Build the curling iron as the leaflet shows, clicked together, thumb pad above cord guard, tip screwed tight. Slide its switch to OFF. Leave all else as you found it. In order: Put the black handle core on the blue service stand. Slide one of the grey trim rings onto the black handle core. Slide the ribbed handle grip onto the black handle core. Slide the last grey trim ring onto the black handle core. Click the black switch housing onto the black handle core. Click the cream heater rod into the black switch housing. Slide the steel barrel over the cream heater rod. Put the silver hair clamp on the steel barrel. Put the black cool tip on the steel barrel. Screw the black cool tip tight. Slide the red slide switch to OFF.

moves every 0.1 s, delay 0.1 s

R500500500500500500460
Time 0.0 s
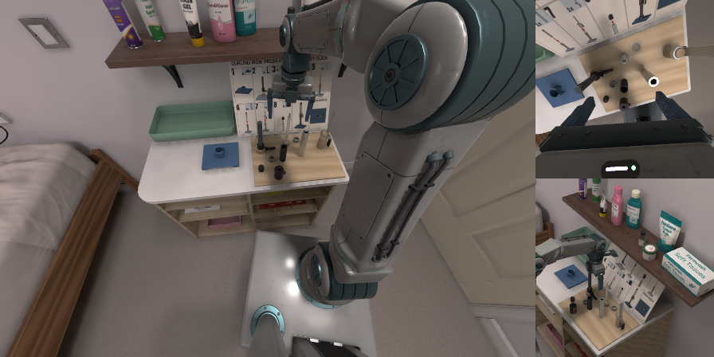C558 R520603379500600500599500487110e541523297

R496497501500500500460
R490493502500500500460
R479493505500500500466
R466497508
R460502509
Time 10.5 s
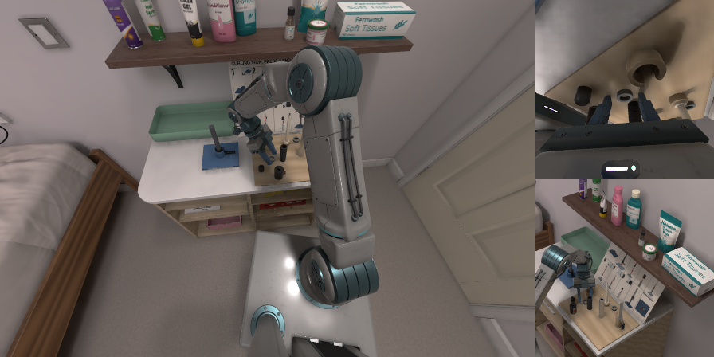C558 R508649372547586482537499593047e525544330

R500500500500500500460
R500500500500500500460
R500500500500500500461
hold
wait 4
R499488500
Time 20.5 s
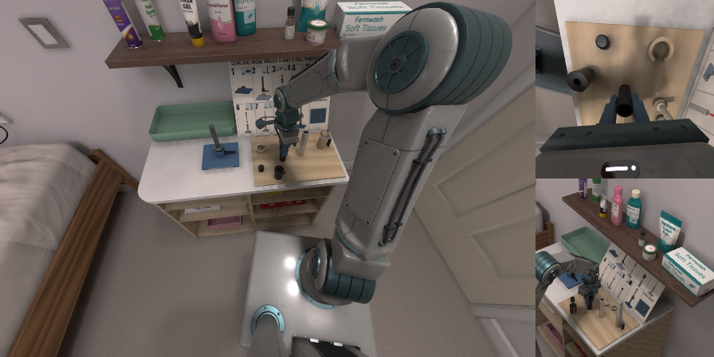C558 R518639373500600500475500597025e548528309

R499460500
R497454500500500500500
R489453501
R480457501
R467464503
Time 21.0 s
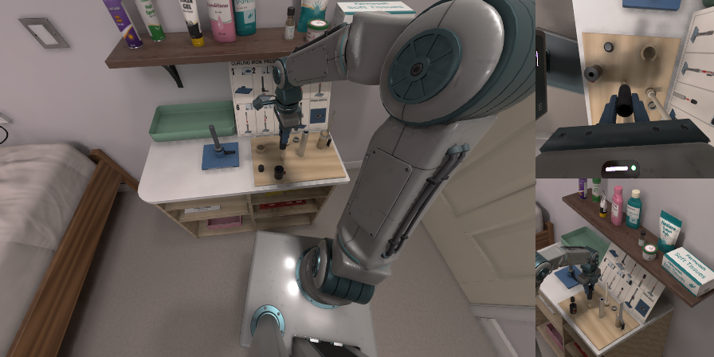C557 R516619373500600500475500597025e546524299

R456469504
R447475505
R442479505
R441481505
R441482505
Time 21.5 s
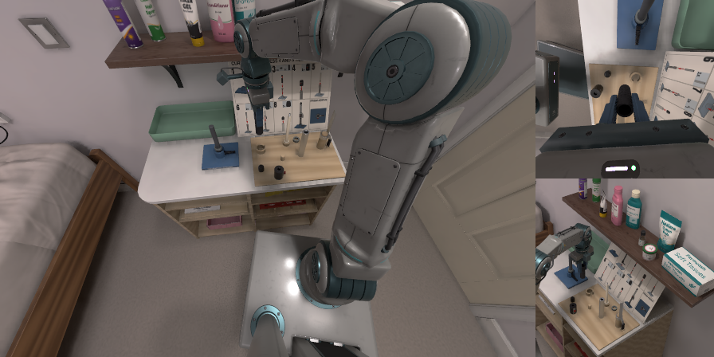C557 R492603375500600500475500597025e540526304

R443483504501500501500
R447484504
R454485504
R461488504
R471491502
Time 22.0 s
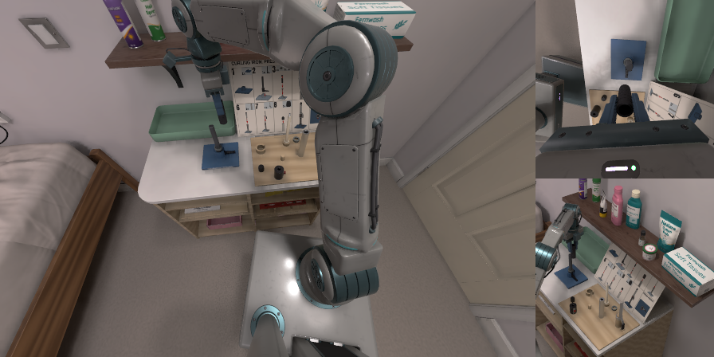C558 R463594378500600501475499597025e527534317

R479493501
R489496501
hold
hold
hold
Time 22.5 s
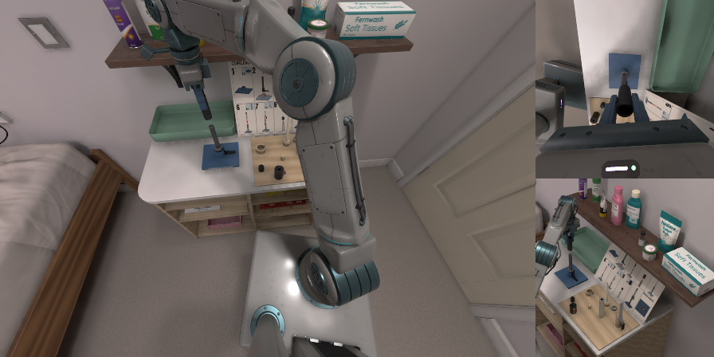C558 R453591378500600501475499597025e519539320

R500509500499500500500e503502505
R500518499499500499500
R500520500
R499515499
R500510500
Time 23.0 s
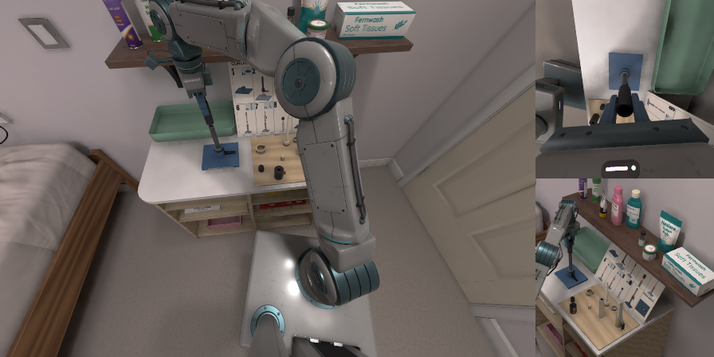C558 R453597378501600500475500597025e520539322

R500507500
R500505500
R501506500
R501510500
R500516500
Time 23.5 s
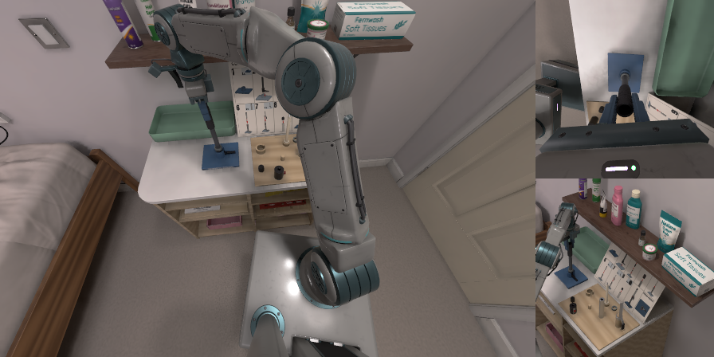C558 R453601378501600500475500597025e520540322

R500523500
R500528500
R500529500
R500529500
R500526500
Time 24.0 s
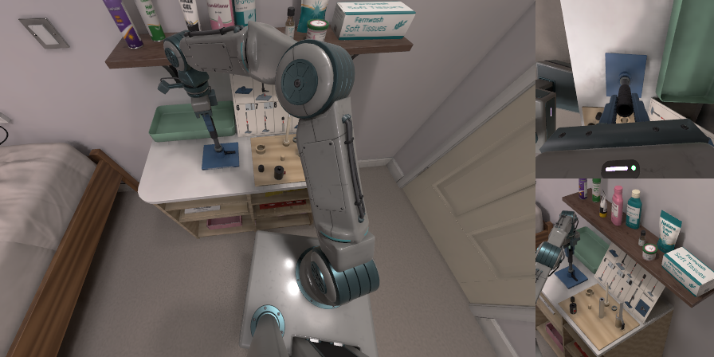C558 R453613378501600500475500597025e520541324

R500523500
R500519500
R500514500
R500509500
R500505500
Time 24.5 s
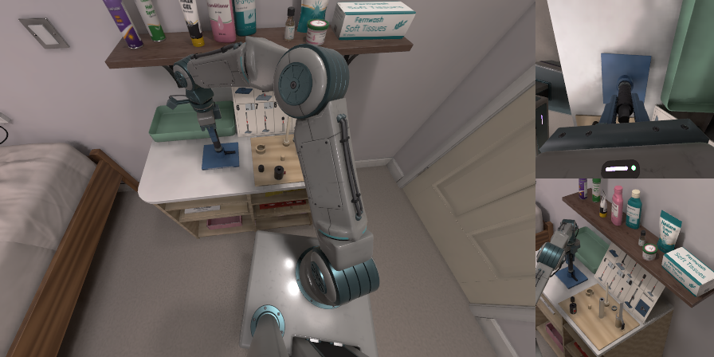C558 R453625378501600500475500597025e520543327

hold
hold
R500500500
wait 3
R500500500500500500517
hold
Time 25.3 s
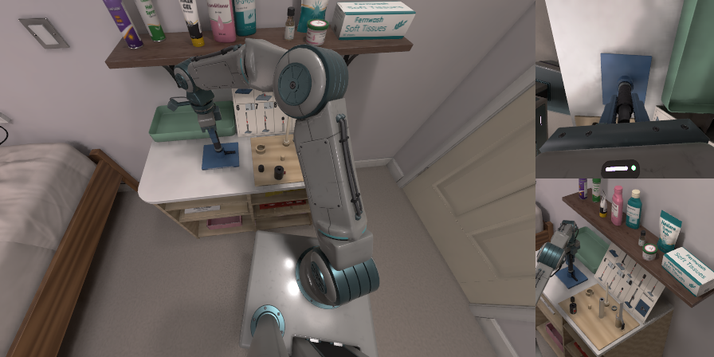C558 R453626378501600500475500597027e520543327

hold
hold
R500493500
R500477500
R501462500
R501456500
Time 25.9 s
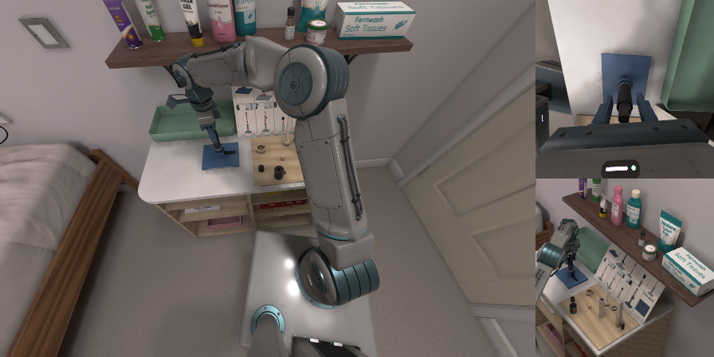C558 R453622378501600500475500597042e520543326

R503458499500501500500
R509465498500504500500
R519474497500510499505
R529482496500521498500
R535489494500529498500
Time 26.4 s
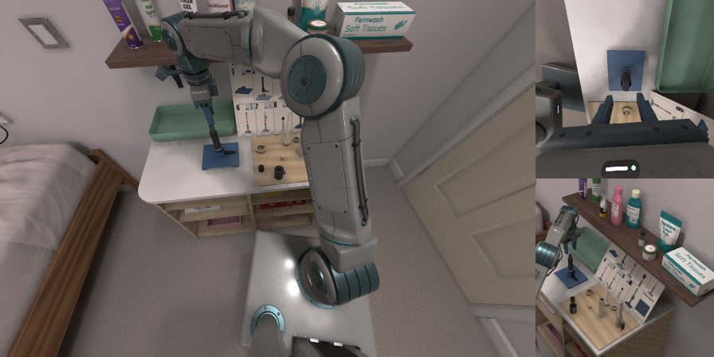C558 R457602378501600500482500598047e523537320

R535494494500532498500
R532497495499533497500
R529499496499534497500
R528500497499533498500
R527500497499533498500
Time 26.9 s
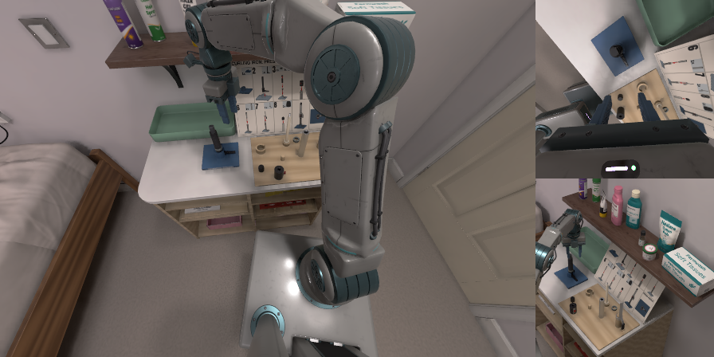C558 R474599375505600498539500592047e529530310

R526500498498533498500
R525500500498533498500
R525500501498533498500
R524500501498533499500
R523500502498533499500
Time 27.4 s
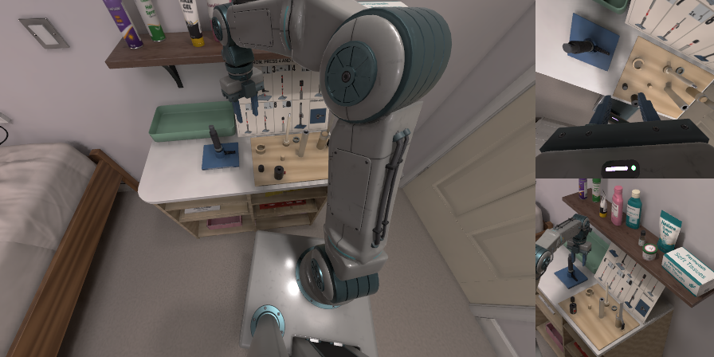C558 R488599374505600492585500552047e532527306

R522499504497534499500
R522500505497534499500
R522500506498533500500
R521500507498533500500
R520500509498533501500
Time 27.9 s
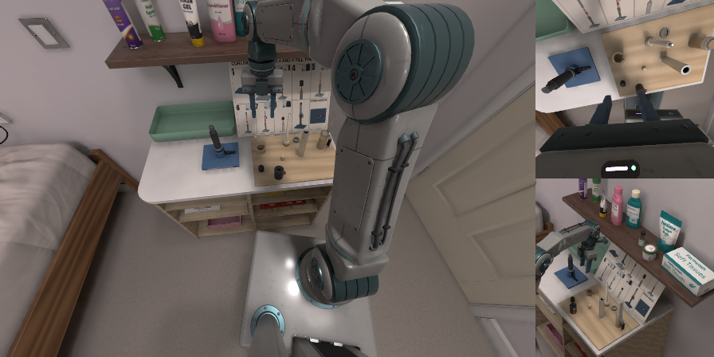C558 R500599376499599486600500492047e535527305

R521500510498533501500
R521499511498533501500
R520500512498533502500
R520501514498533502500
R521500515498533502500
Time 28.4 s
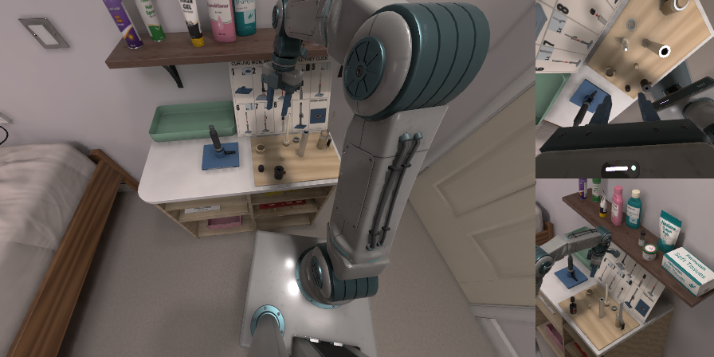C558 R511599382488598486576500435047e539527306

R520500517499533502500
R522501518499533502500
R524503519499533502500
R525508520500532503500
R527516521500530502500
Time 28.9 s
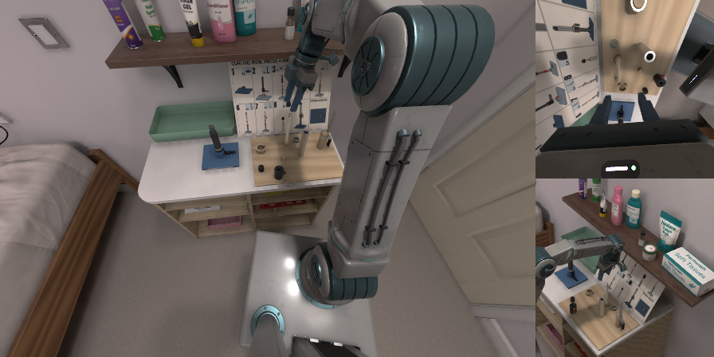C558 R522599391478597494524499403047e541528308

R525525519500524502500
R518536515500513501500
R512545508
R505553504
R501554501
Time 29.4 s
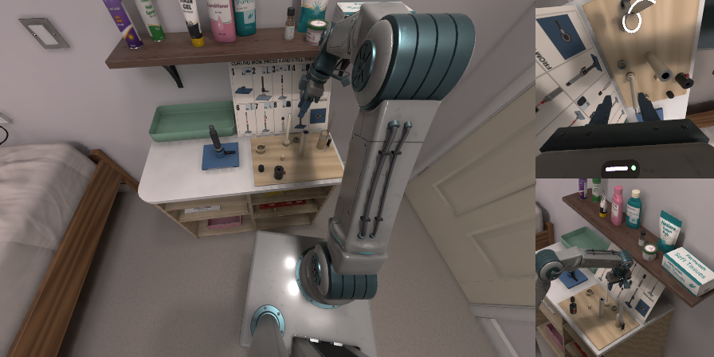C558 R534615399474597502490499401047e544531315

R500548500
R500540499501500500500
R500530499
R500520500
R500509500
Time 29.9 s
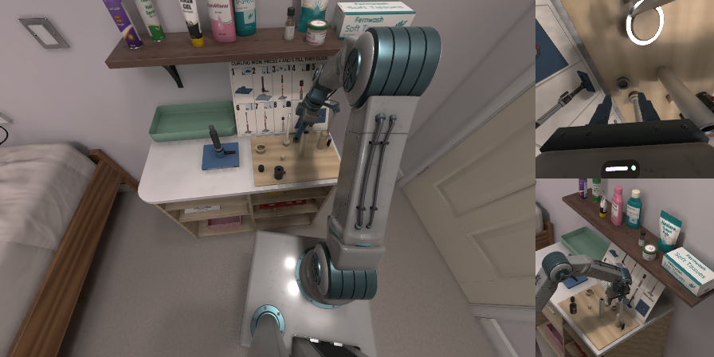C558 R534639400474597502490500400047e545537323

hold
hold
hold
R501511501
R501520502
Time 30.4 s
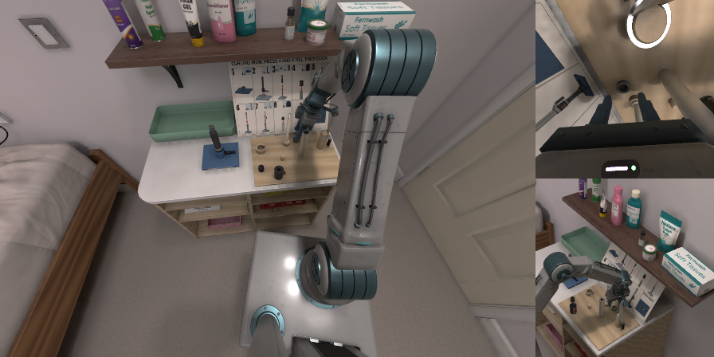C558 R534641400474597503490500400047e545537324

R500522501
R500515500
R500508500
hold
hold
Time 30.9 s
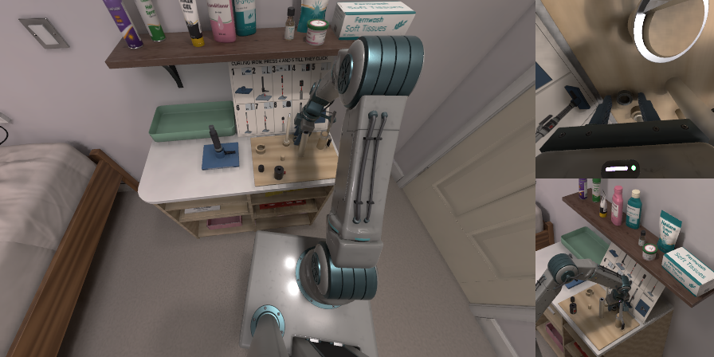C558 R534650400474597503490500400047e545541328

R500499500500500500460
R500500500500500500460
R500500500500500500460
R500500499500500500490
R500500500500500500490
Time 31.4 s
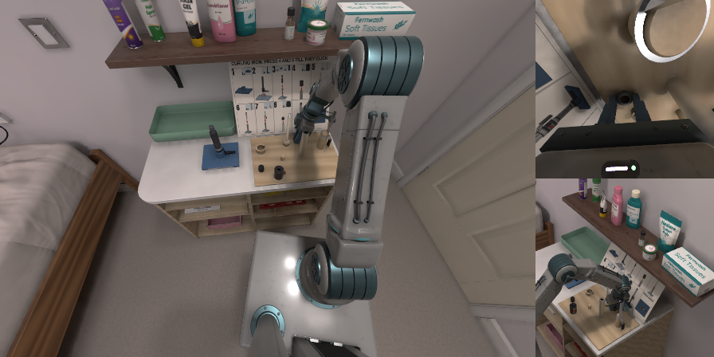C558 R534650400474597503490500400028e545541328

R500500500500500500490
hold
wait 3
R500485500
R500469500e502489487
R500451500
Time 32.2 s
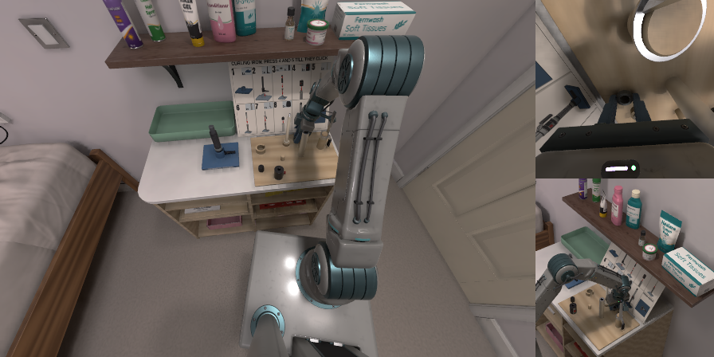C558 R534648400474597502490500401028e545540327

R501440500
R500434500
R499436500
R493444499
R486453496499499500500
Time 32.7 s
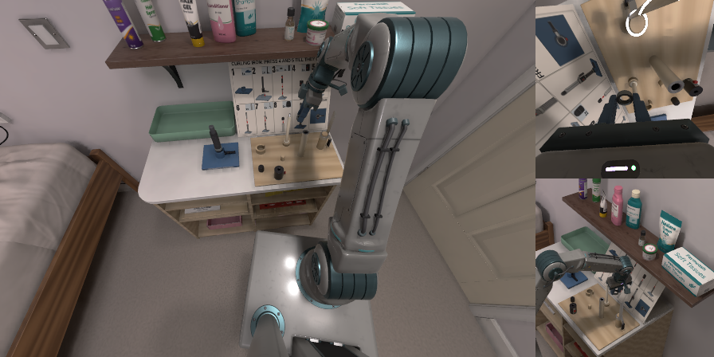C558 R534617400474597503490500400028e545532315

R475465493499497500500
R464475491500496500500
R450487487500494500500
R440495484500491500500
R436500482500488500500
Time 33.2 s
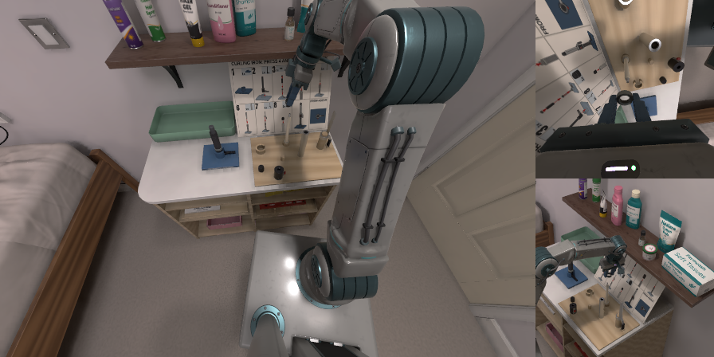C557 R518599396474597501496500400028e540528309

R434502482500487500500
R434503482500488501500
R434503482500488501500
R436502482500488500500
R438502483500490500500
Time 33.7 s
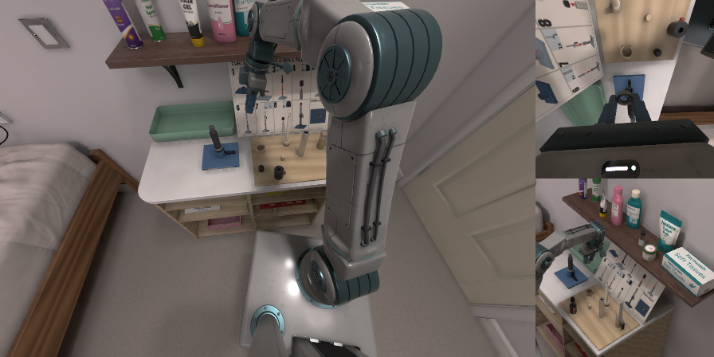C558 R483600386475597495518500402028e530529309

R446503485500492501500
R455502488500494501500
R466501491
R475501493500499500500
R487500496
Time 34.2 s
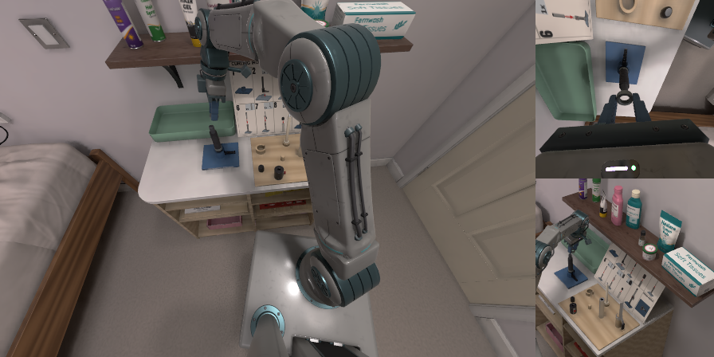C558 R456602379476597492531499405028e520533313

hold
hold
hold
R502508501
R504516501
